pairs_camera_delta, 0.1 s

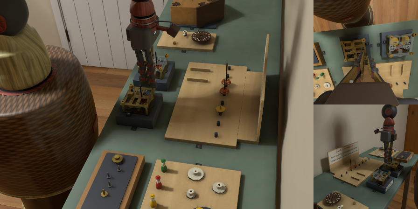R -19 -72 1110, 7 77 64, 31 -63 71, 9. Camera 744, -8 -76 -64

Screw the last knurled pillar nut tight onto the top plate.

position x=+1 y=+1 z=+1 grip=-2
